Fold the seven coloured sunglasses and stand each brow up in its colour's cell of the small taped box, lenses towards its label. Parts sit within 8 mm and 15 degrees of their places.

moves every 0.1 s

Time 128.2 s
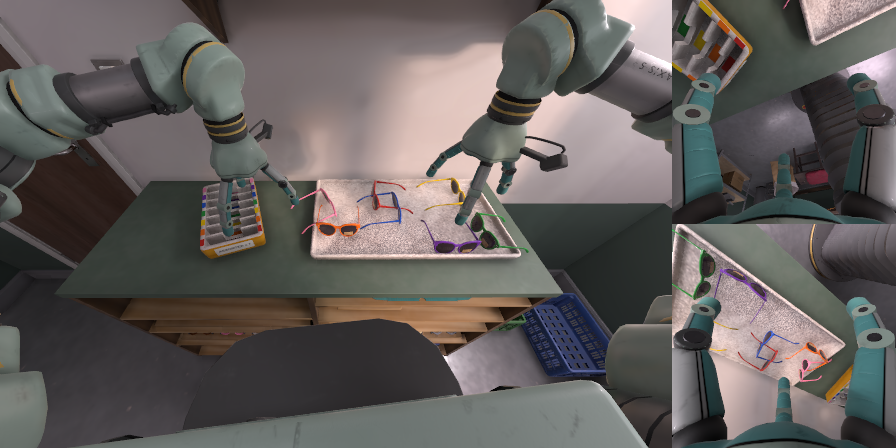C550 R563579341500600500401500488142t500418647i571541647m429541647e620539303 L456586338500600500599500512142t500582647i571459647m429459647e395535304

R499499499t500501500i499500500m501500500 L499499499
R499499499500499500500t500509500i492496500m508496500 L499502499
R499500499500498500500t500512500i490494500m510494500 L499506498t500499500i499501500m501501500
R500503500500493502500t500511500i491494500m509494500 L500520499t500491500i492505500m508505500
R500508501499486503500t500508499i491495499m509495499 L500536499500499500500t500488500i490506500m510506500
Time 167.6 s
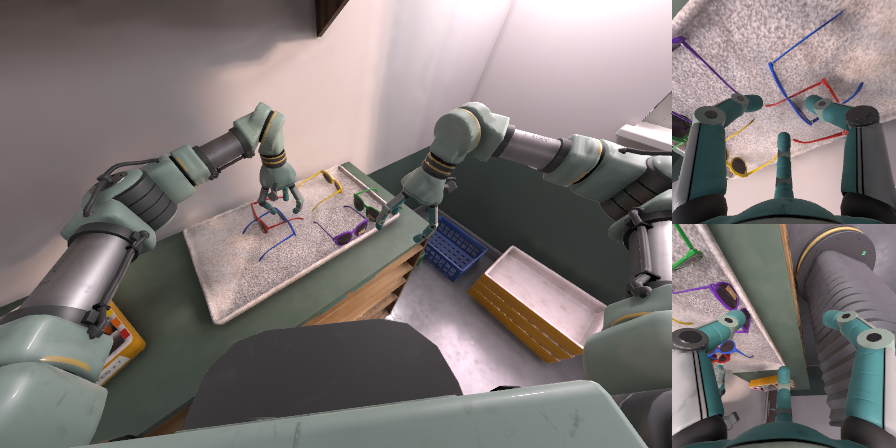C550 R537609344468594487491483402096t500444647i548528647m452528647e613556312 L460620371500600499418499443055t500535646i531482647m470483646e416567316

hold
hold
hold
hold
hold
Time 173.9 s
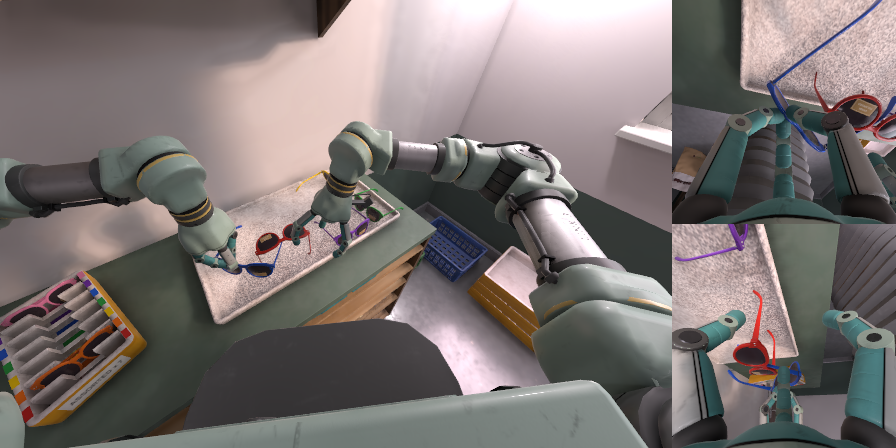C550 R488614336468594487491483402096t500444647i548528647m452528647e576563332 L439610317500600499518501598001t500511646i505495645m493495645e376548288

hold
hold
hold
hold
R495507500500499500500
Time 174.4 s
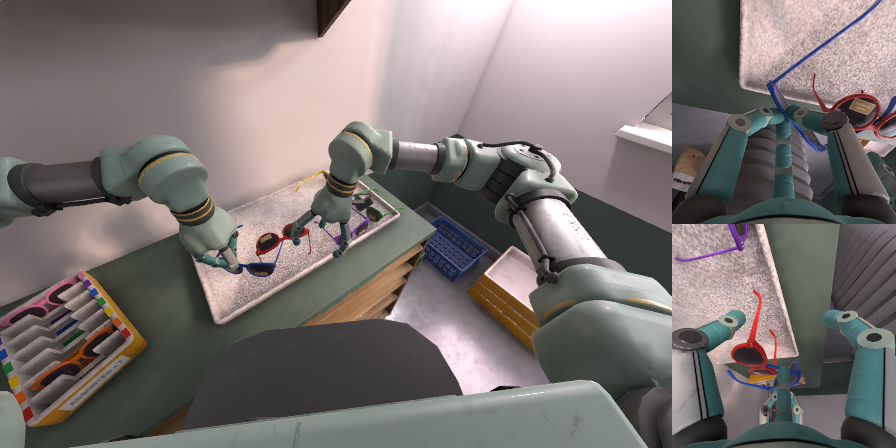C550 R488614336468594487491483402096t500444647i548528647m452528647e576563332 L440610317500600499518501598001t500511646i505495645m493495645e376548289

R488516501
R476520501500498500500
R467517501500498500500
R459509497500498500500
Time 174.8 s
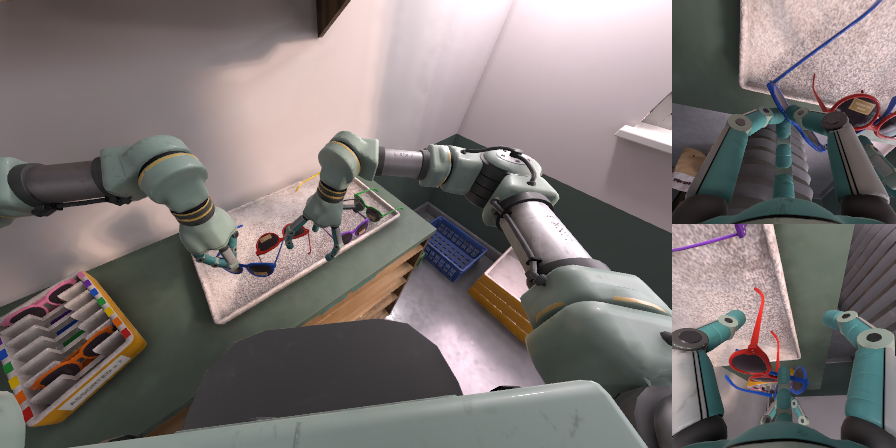C550 R482619337469594486493483402096t500444647i548528647m452528647e569566333 L440610317500600499518501598001t500511646i505495645m493495645e376548289

R456503491500498500500
R459498481
R466496474 L501499498501501500500
R478495473
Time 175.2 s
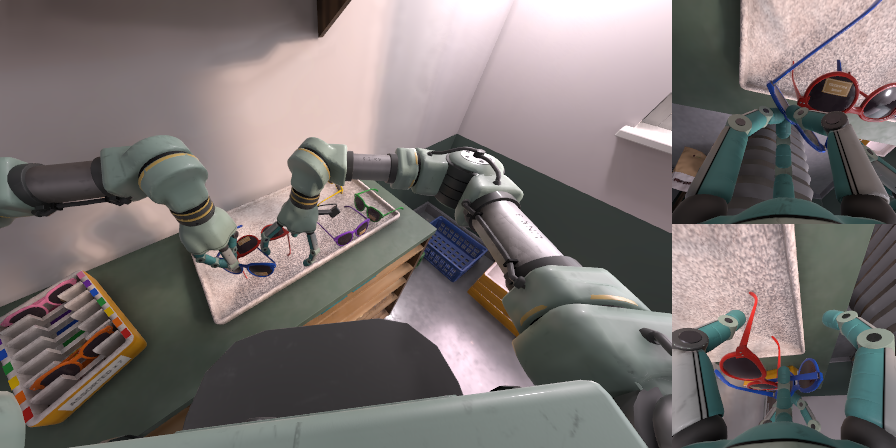C550 R468620332469594485495483402096t500444647i548528647m452528647e557567334 L440610317500600499518501598001t500511646i505495645m493495645e376548289

R487496477
R495496490m500501500
R498496503 Lm514510490
R497490523
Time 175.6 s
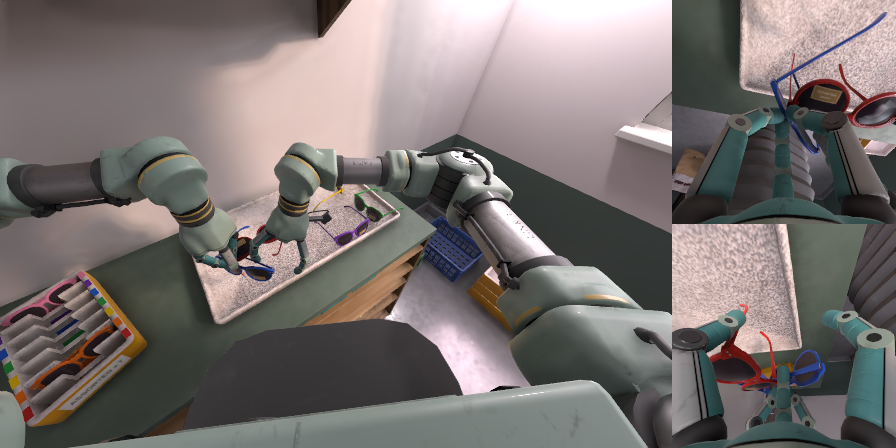C550 R465619328469594485495483402095t500444647i548528647m453526647e553567334 L440610317500600500519500598002t500511646i505495645m494494645e376548289

R491484538m498503500
R475481543m499501500
R458482537
R444487525
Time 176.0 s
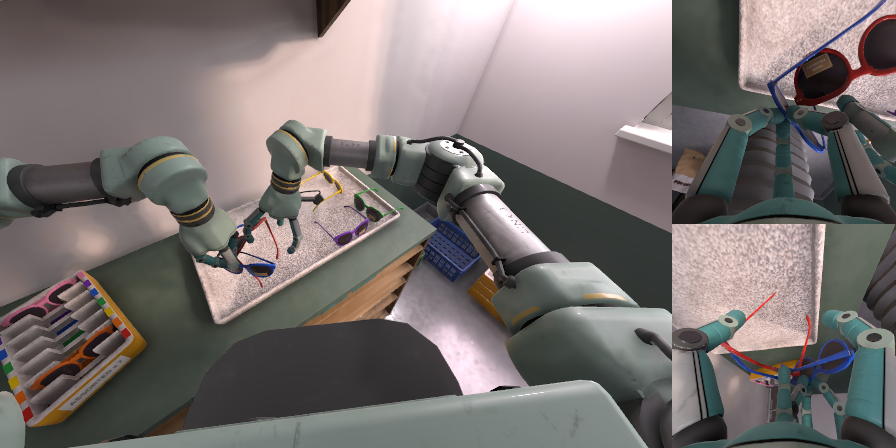C550 R458614340469594485495482402096t500444647i548528647m452528647e544562334 L440610317500600500519500598001t500511646i505495645m494495645e376548289

R441494514
R451505506
R466514500
R489518497
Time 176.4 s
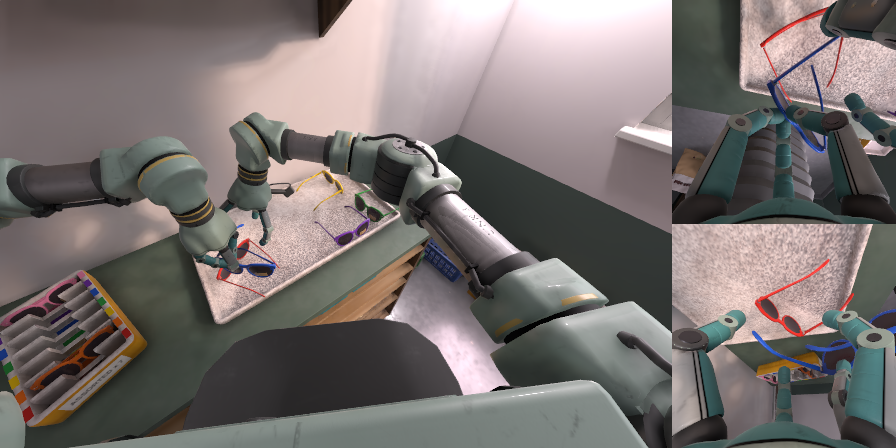C550 R441615344470594485495482402096t500444647i548528647m452528647e526561330 L440610317500600500519500598001t500511646i505495645m494495645e377548289

R508517495
R529511493
R544506490
R552501482 L501498499
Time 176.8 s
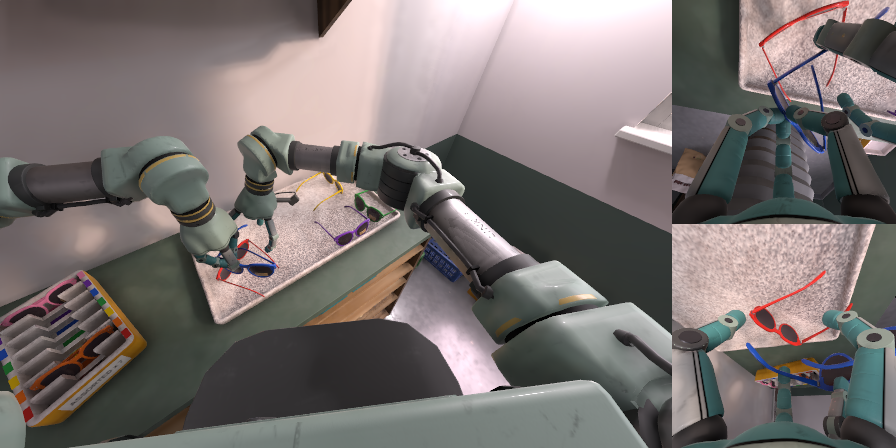C550 R446620342469594485495483402096t500444647i548528647m452528647e533564332 L440610317500600500519500598001t500511646i505495645m494495645e377548289

R551499474
R540497466e543507504
R528497463e530509501
R515497467
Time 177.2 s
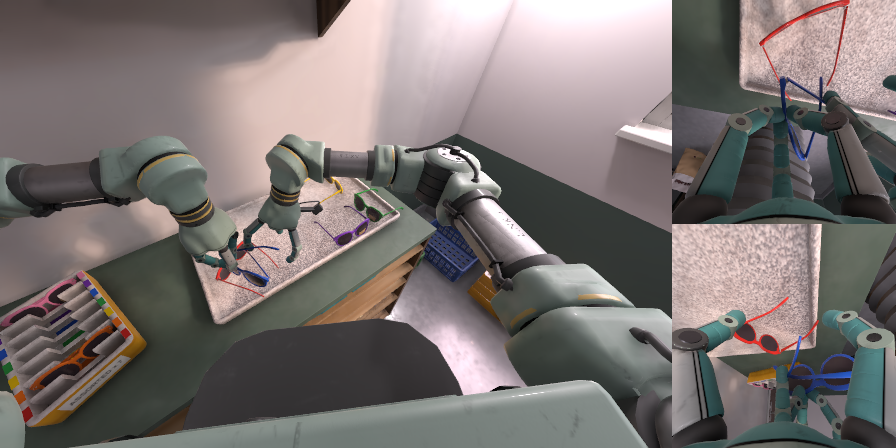C550 R460619334469594486494483402094t500444647i548528647m452524647e548566334 L440610316500600499519501598002t500511646i506497645m496492644e376548289

R507498475 Li484509489m510513491
R502498484 Li482507489m508514492
Rm496508500 Lt500487493i481506488
Rm495510500 Li480506488m503515495
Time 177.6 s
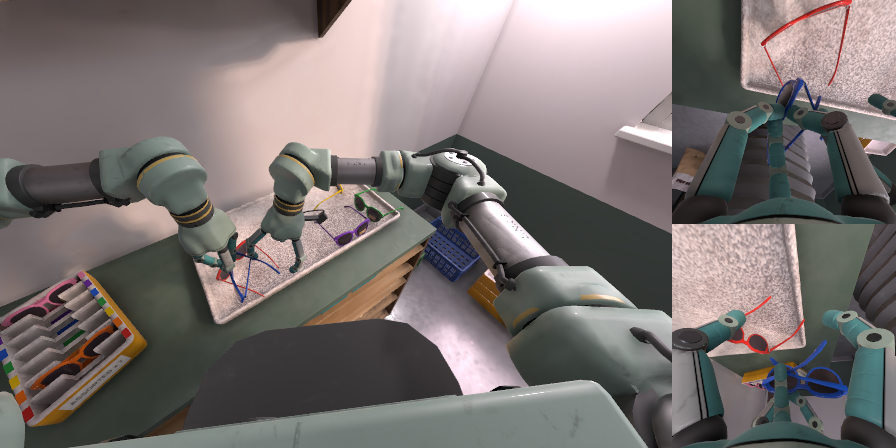C550 R462620328469594486494483402092t500444647i548528647m454520647e551568334 L440610316500600499519501598005t500511646i509498645m503489641e376548289

Rm494511499
Rm493512499 L502498501501499500500
Rm493513499 Li478505487m501516495
R499499498m492514499
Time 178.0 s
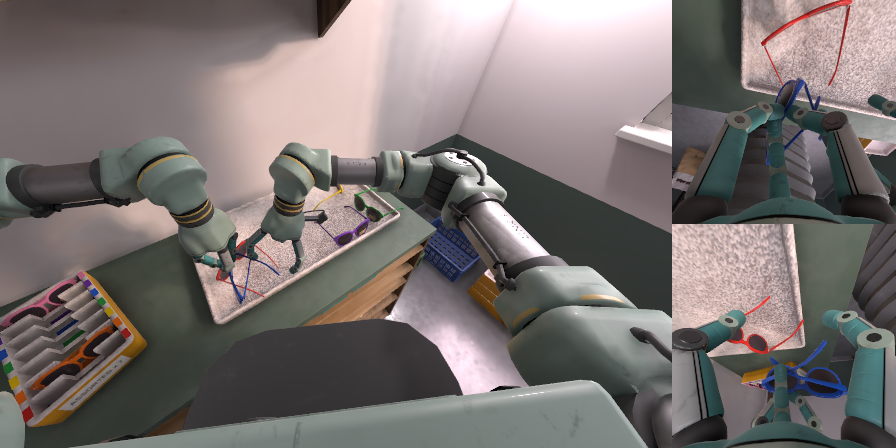C550 R462620328469594486494483402093t500444647i548528647m454521646e551568334 L440610316500600499519501598005t500511646i509498645m504489641e376548289

R499499500m492515499
R499500504500499500500m492516499
R499500507m493516499
R498500510500500500500m493516499 Lt501487493i477504487m504515494
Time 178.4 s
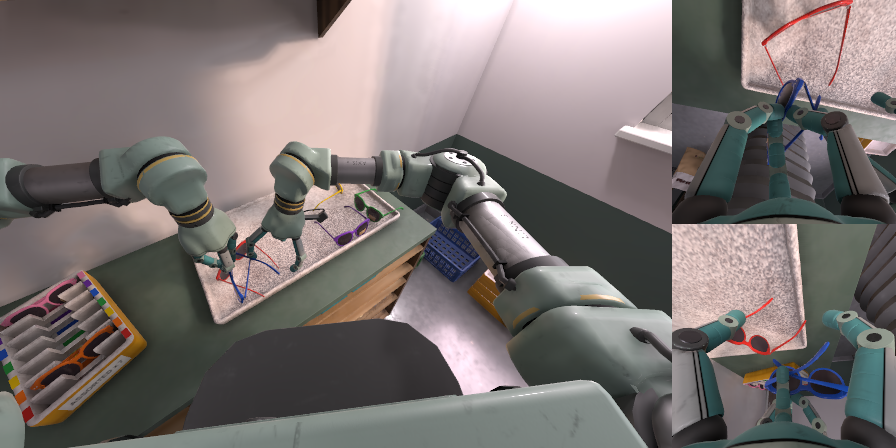C550 R462620329469594486493483402095t500444647i548528647m452526646e551568334 L440610316500600499519501598005t500511646i509498645m503489641e376548289

R496499512m494514498
R493498512
R490497512m495508498 Lt501488494
R486497511m496507499
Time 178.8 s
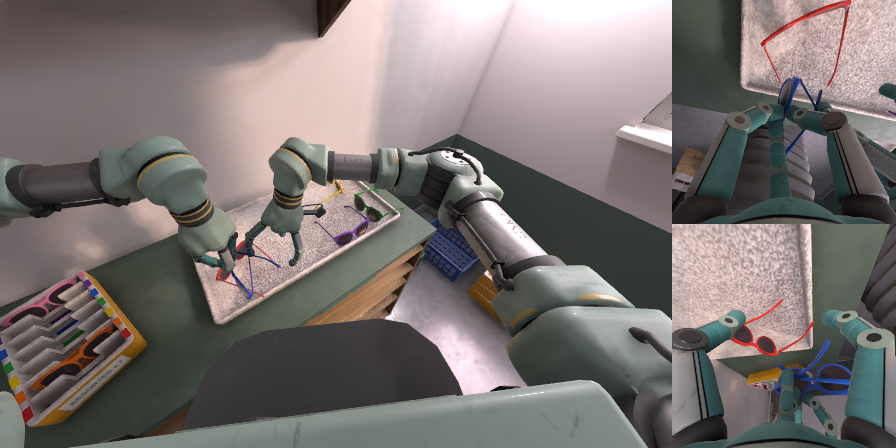C550 R461620334469594486493482402099t500444647i548528647m451535646e549567334 L440610316500600499519501598004t500510646i509497646m502490642e376548289

R484497511m498505499 Lt501488493i477504486
R483497512m500502500 Lt501488493i482508488
R483497513m502492501 Lt501487493
R484494514m503489502 Lt501487493
